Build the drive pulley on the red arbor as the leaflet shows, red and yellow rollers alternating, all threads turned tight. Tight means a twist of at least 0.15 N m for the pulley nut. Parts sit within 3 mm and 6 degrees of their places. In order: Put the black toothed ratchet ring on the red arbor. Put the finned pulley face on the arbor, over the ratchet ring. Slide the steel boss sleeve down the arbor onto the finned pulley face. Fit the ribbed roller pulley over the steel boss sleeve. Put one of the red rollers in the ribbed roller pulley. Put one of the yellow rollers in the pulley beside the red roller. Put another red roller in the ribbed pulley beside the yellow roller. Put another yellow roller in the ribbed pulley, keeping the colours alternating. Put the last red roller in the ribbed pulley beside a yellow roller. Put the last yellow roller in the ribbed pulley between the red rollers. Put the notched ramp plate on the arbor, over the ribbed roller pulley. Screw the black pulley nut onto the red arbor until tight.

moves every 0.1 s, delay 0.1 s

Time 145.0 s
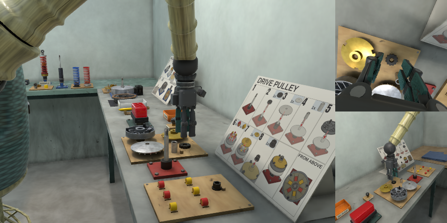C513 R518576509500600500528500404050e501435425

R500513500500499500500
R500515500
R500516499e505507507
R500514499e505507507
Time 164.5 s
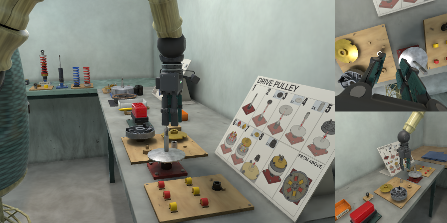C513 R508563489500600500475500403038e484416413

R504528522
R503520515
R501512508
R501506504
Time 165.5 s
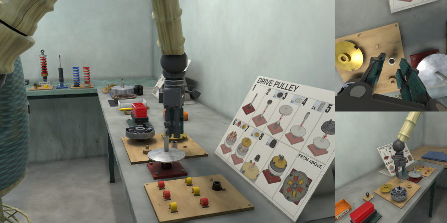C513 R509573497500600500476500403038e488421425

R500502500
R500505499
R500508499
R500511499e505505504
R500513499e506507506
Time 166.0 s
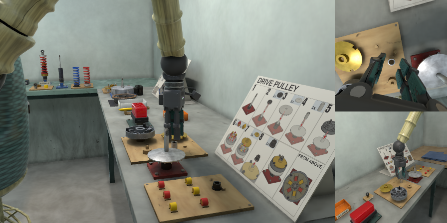C513 R509575496500600500476500403038e489422427

R500513499e505506508
R500512500e503505508
R499510501e502505507
R500507500e502503505
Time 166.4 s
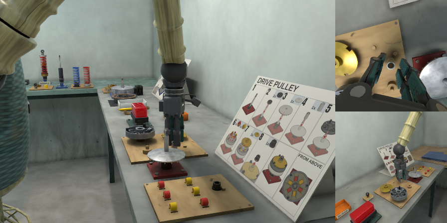C513 R509581496500600500475500403038e491425430

R500503500
R500501500
hold
R500500500500499500472
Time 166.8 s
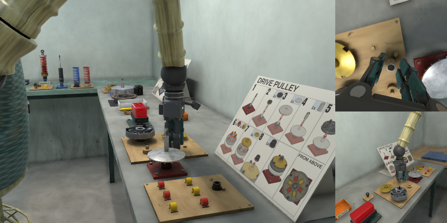C513 R509582496500600500476500403038e491425431

hold
hold
hold
hold
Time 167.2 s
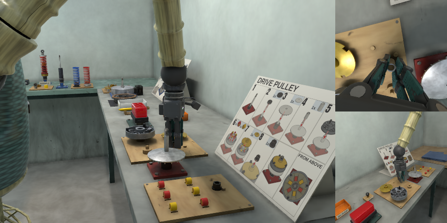C513 R509582496500600500476500403017e491425431

hold
R500500500500500500492
hold
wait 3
R500496500
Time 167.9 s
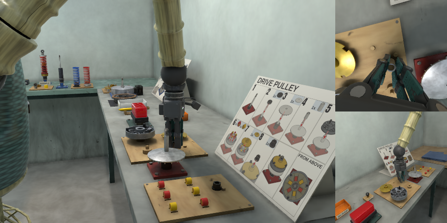C513 R509582496500600500476500403017e491425431

R500491500
R499483497
R498477493
R496471485e489484470
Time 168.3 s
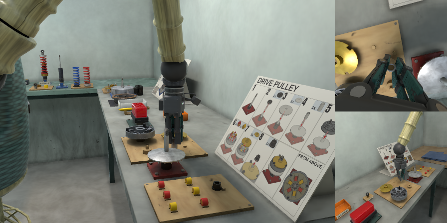C513 R509576494500600500476500403017e488422426

R495467478e487482461
R494465471e483481455
R493466466e481482452
R493467464e479484450
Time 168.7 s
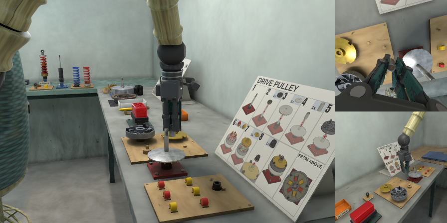C513 R506561482500600501477501403017e481413406

R493469463e479486451
R493474465e480490456
R494480470499501500500e483493463
R495489478e488496474
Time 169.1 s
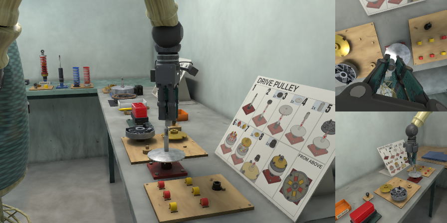C513 R503549466501600501476501403017e473409386

R497495486e493498486
R499498494e497499494
R500499498e499500498
Re500500501
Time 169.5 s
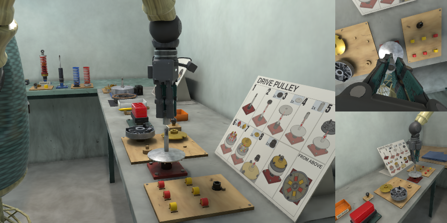C513 R503548464501600500476500403017e471408382

hold
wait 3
R500501501
R500503501
R499506501
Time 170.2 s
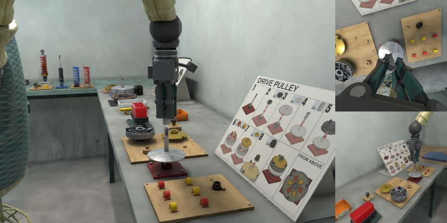C513 R503549464501600500476500403017e471408383

R499508500
R499511500
R500515500
R500519500
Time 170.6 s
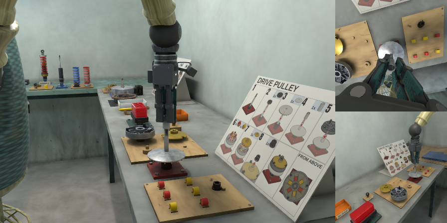C513 R503553464500600500476500403017e473409387

R500522500
R500524500e513507516
R500525501
R500521501
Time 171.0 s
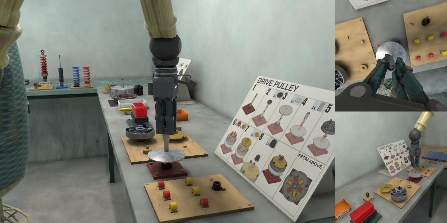C513 R503563464500600500476500403017e479411395

R500515501
R500508501
R500505501
hold
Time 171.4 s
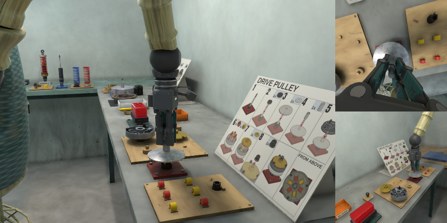C513 R503569464500600500476500403017e480413399

hold
R500500501500500500517
hold
hold
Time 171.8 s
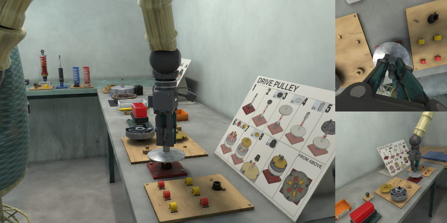C513 R503569464501600500476500403030e480413400

hold
R500500500
hold
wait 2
R500494500
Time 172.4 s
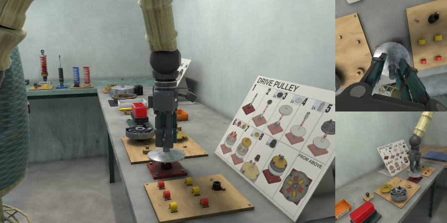C513 R503569464500600500476500403034e480413400

R500487500
R499477501e491495478
R498469503
R496468509
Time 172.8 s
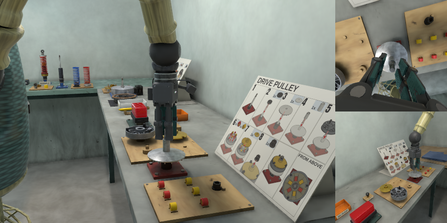C513 R503560464501600500476500403034e476410392

R493473518500500500514
R489486529
R486498537e502499530
R484507543
